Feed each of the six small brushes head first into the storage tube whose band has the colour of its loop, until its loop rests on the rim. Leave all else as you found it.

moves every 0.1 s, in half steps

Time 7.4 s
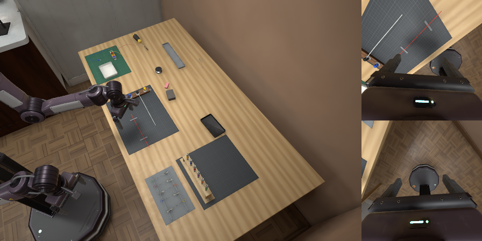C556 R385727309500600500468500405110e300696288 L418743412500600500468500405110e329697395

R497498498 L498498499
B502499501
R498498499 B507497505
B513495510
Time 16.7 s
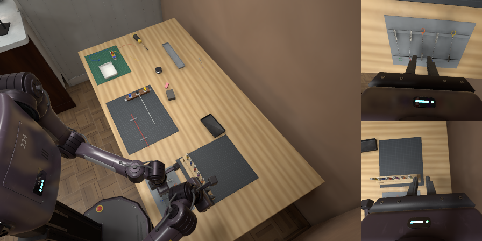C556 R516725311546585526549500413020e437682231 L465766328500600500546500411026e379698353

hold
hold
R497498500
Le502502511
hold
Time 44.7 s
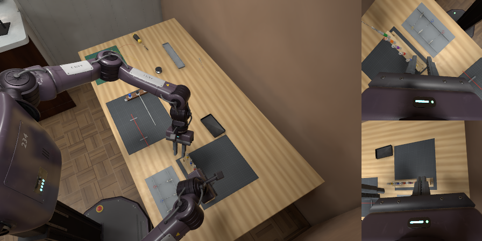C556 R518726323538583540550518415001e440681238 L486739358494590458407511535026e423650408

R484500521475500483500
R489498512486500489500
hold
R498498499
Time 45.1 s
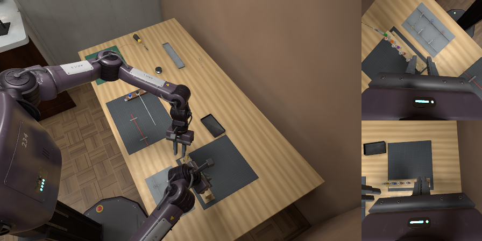C556 R516726327547584527551500414001e441680240 L486739358494590458407511536026e423650408

hold
R498500499
R498506499500500500500
R497516498
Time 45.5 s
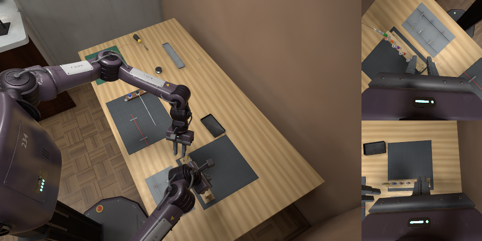C556 R516727327546584527551500414001e441680240 L486739358494590458407511535026e423650408

R497532498
R497548498
R498554499
R498552499
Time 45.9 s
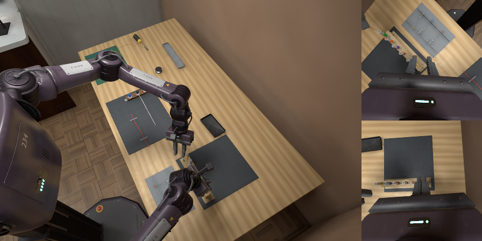C556 R516737327546585527551500414001e441681239 L486739358494590458407511535026e423650408

R497544498
R497536498500500500519
R497524498
R497512498
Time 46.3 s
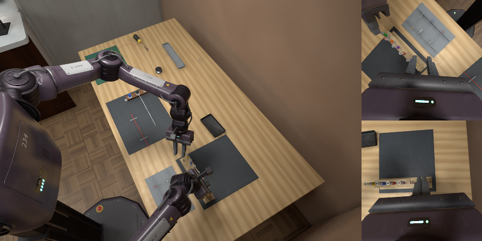C556 R516745327546585527551500414001e440681240 L486739358494590458407511535026e423650408

R498504496
hold
hold
R498498499
hold
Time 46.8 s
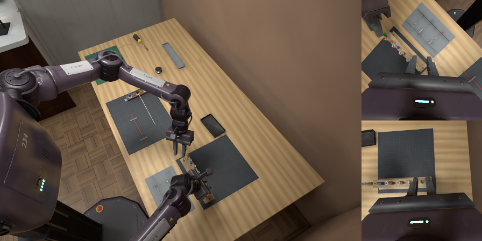C556 R516746327546585527551500414020e440681240 L486739358494590458407511535026e423650408

hold
R498484499 L497498498504506498500
R500468497 L497500498506514495500
R503444492e511490496 L495504494510522493500
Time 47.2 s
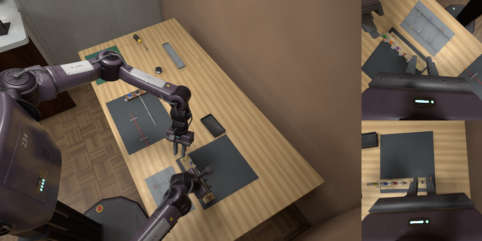C556 R516743327546585527551500414020e440681240 L486739358494592460409511540026e424649407

R508428489 L490510490513526492500
R519430482 L485520484516528492500
R525448477 L477532477517530490500
R528470476 L471540473516530489500
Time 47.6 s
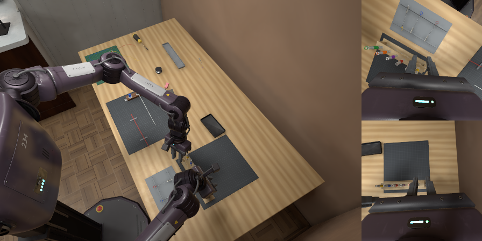C556 R521728323546584527551500414020e442679239 L482745354493596474423511563026e426649404

R524486478 L467546470514528491500
R516494485 L469548469516528492500
R509496492 L469548469516528492500
R502498494 L467548470514530491500
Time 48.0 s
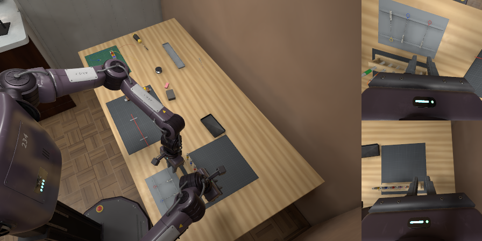C556 R524728320546585527551500414020e444678238 L475756347494599487439507579026e428653400

L467546470514530491500
L471542473514528491500
L475536476513526492500
L482526484510518493500
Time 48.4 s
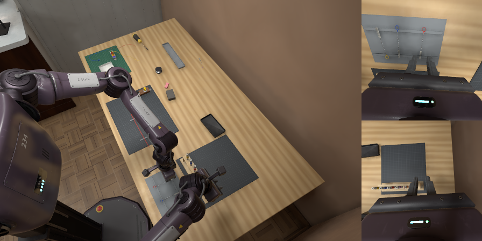C556 R524728320546585527551500414020e444678238 L470765342499600498457501590026e430657394

L488514489506510495500
L494506495504506498500
hold
hold
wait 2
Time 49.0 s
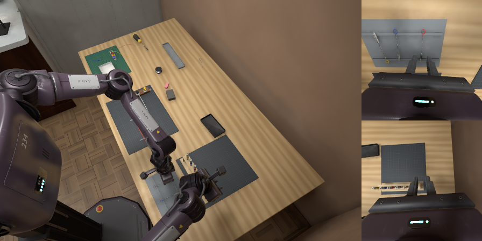C556 R524728320546585527551500414020e444678238 L469767341500600500461500592026e431658392

L497506500
L499516502
L499526502
L502532501
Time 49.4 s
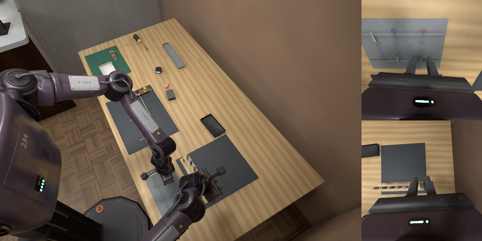C556 R524728320546585527551500414020e444678238 L469770341500600500461500592026e431660390

L499530502
L497524500498500499480
L497514500
L498508499500500500500
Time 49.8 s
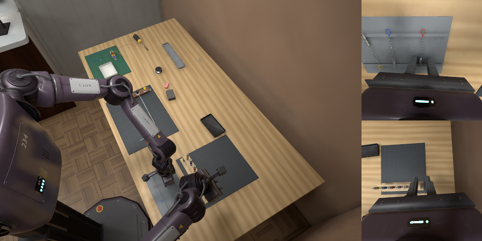C556 R524728320546585527551500414020e444678238 L469776341500600500461500592026e430662388

hold
hold
hold
hold
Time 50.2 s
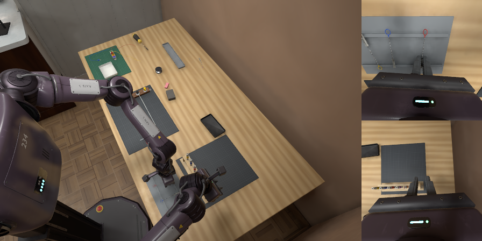C556 R524728320546585527551500414020e444678238 L469776341500600500461500592005e430662388

hold
R494498501504502501500 L499490502
R489496502510504503500 L499480502
R480494503516506505500 L499464502496492502500
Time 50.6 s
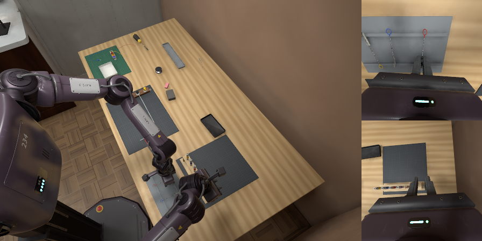C556 R524728320546584529549503413020e443679238 L469774342500600500461500592005e430662389

R472490507518508506500 L502450501492484504500
R466492509520508507500 L503442502487478508500
R463490512520508507500 L504442505484470511500
R462490511520510507500 L507446508484466511500
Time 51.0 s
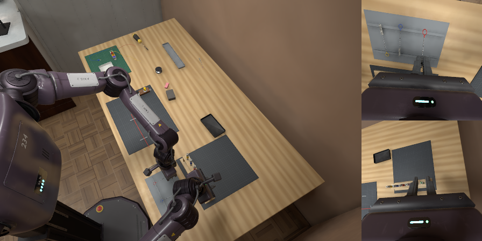C556 R518726322544582537544517412020e437683235 L470764342497600492448505585005e428658396

R462490511521510506500 L508454506483468510500e492482524
R462490511522508507500 L508462506483468510500
R463490509522508507500 L510466507483468510500
R461492508520508507500 L508468509483466510500
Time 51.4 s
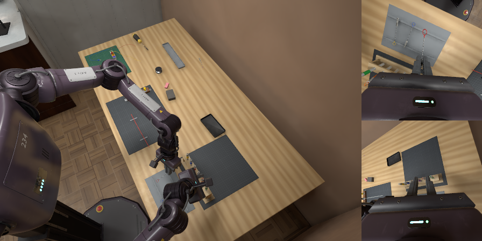C556 R509724325542577549536535413020e429687232 L473754344493597476426511566005e425655402

R462490511520508507500e474514488 L507470508483466510500
R462490511520510507500 L507470508483468510500
R462490511520510507500 L510468507483468510500
R462490511522508507500 L510468507483468510500
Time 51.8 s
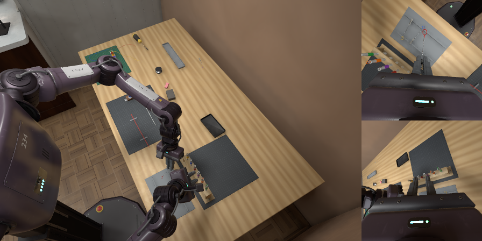C556 R501722328542571557527550418020e422691230 L475747346494592462411512543005e420654407

R460490510522508507500 L507470508484468511500
R461492508521510506500 L508470506484468511500
R463492509521508506500 L508468506483468510500
R462492511520508507500 L508468506483466510500
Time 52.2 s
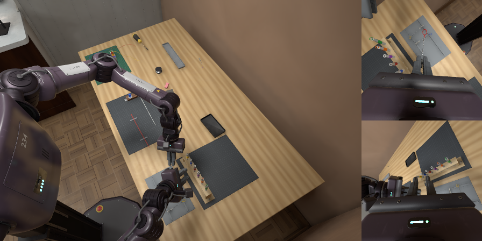C556 R492720330542563565519564425020e412694227 L477740348498586449402508518005e415655412

R462490511520508507500 L508470506484466508500
R466490509520508507500 L508472506484468508500
R471492505518508506500 L506476505484472508500
R479494504515506504500 L503482502488480506500
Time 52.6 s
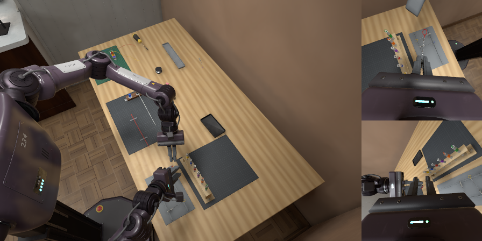C556 R485718333543556571511575435020e404695226 L479735350506579440400502493005e409655416

R486498502509504502500 L502488501492486504500
R493498500504502501500
hold
hold
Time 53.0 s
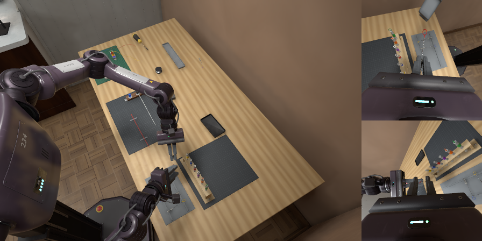C556 R483718333544553572508578438020e401696226 L480733350508577437401500487005e407655416

hold
hold
R496502505
R495508514
R497510520497500500500
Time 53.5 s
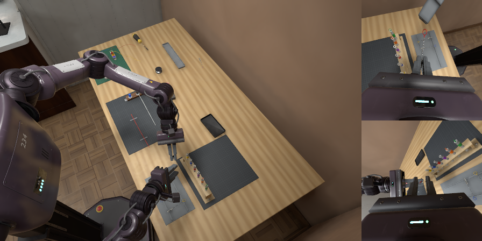C556 R483719335544553572509578438020e401696227 L480733350508577437401500487005e407655416

R496512522497500500480
R495510516
R494504511
L498498496
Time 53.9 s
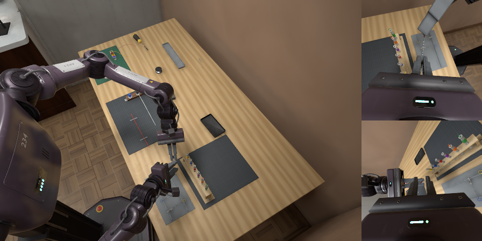C556 R483721339544554572508577436020e402697230 L480733350508577437401500487005e407655416

hold
R498500496
hold
hold
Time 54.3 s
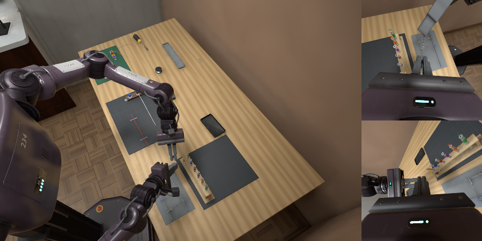C556 R483721339544554572508577437001e402697230 L480733350508577437401500487005e407655416

hold
L498498499500500500521
hold
hold
hold
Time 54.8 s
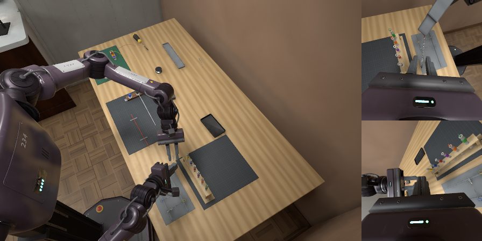C556 R483722339544554572508577437001e402697230 L480733350508577437401500487026e407655416

hold
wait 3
L496496502
L494492508
R503498500496498499500 L489492527503502500500
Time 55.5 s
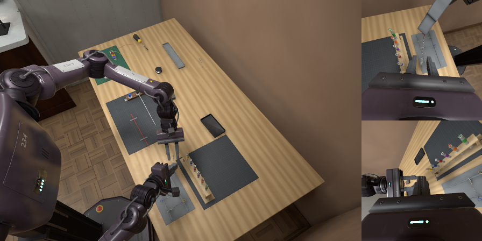C556 R483722339544554572508577436001e402697230 L480733351508577437401500487026e406655417

R511500498492492497500 L480496553505510496500
R526502499488486496500 L474502568509520494500
R544504498482478494500 L472512569516526492500
R561504499478474493500 L474520561517530490500
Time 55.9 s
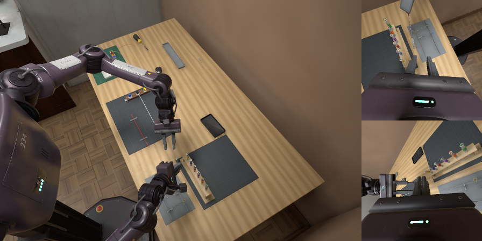C556 R489722339538560570518570431001e411695233 L475734365503582442400505501026e404651420

R571506499476474492500 L477524553517534490500
R571506499478474493500e596462532 L480522543519534492500
R562504497479476494500e589456532 L483518532519530492500
R548502496482480494500 L485512524515526494500
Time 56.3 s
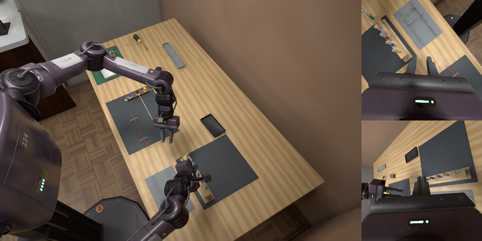C556 R505724339529570566535556425001e431688239 L471739375496589454404510526026e406648420

R528500496488486496500 L488506513509518494500
R512500497492492497500 L492502507505510496500
hold
hold
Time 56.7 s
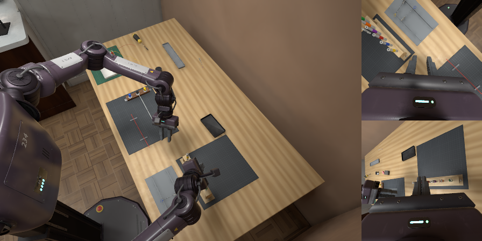C556 R509724339526573563542550424001e437684242 L470740378494591458407511535026e406648420

R500498497
hold
hold
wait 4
L498496496
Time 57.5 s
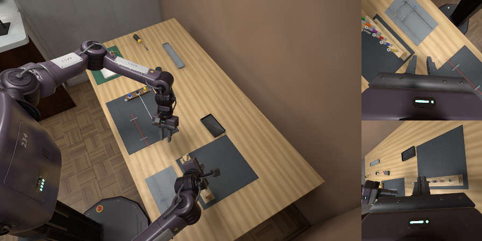C556 R509724339526573563542550424001e437684242 L470740378494591458407510535026e406648420

hold
hold
hold
R497506498
R497514498
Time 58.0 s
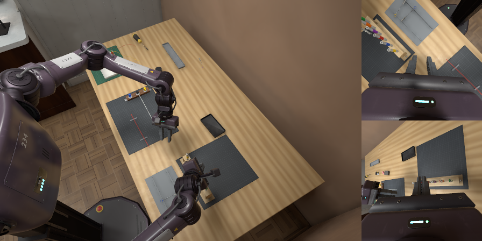C556 R509725339526573563542550424001e437684242 L470740378494591458407510535026e406647420

R496516495
R498510496
R499506494
R498502496498500499500
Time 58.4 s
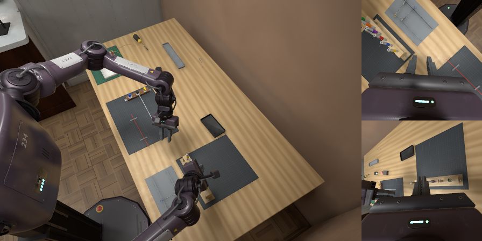C556 R509728339526573563542550424001e436684242 L470740378494591458407510535026e406647420

R495498504488500493500
R489492512475500486500
R487490518469500484500
R486492519469500484500
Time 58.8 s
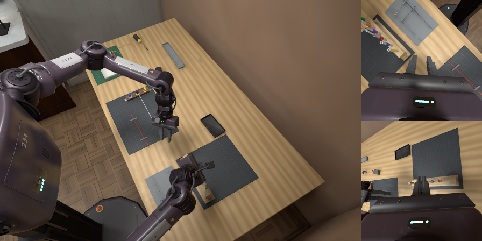C556 R508727342532580551546534418001e438683245 L470740378494591458407510535026e406648420

R486494519470500483500
R484496521470500483500
R484496521470500483500
R484498521474500485500
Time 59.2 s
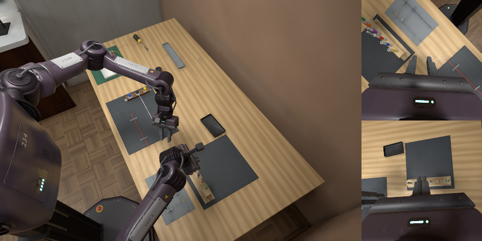C556 R505726346541584535548512413001e441680251 L470740378494591458407510535026e406648420

R489500512484500491500
hold
hold
hold
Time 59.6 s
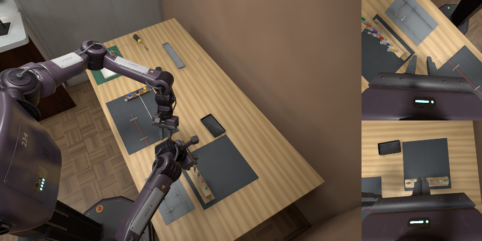C556 R504727349546585526549500413001e442679254 L470740378494591458407510535026e406648420

R498506499500500500500
R498518499
R498532499
R497546498
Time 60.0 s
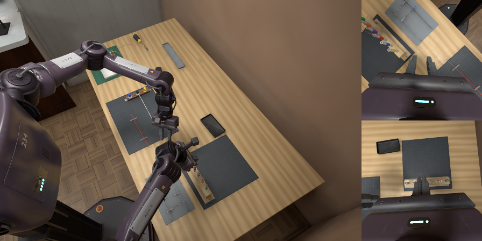C556 R504730349546585526549500413001e443679254 L470740378494591458407510535026e406648420

R497552498
R497552498
R498544499
R497534498500500500519
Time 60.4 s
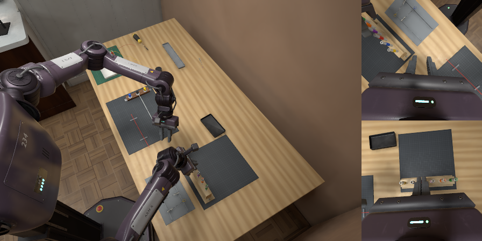C556 R504742349546585526549500413001e442679254 L470740378494591458407510535026e406648420

R497522498
R498514496e505494506
hold
hold
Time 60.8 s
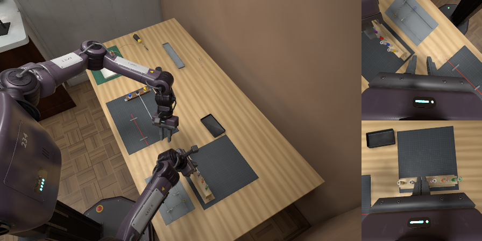C556 R504746349546585526549500413001e443679255 L470740378494591458407510535026e406648420

hold
hold
hold
hold
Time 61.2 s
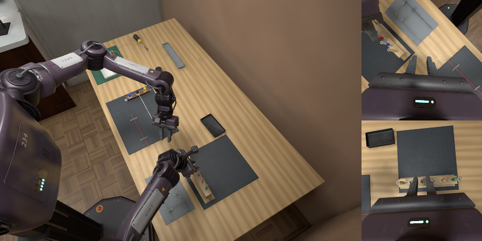C556 R504746349546585526549500413020e443679255 L470740378494591458407510535026e406648420

R498498499
hold
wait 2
R497484498 L498504489504506498500
R499466494 L500508477508512496500
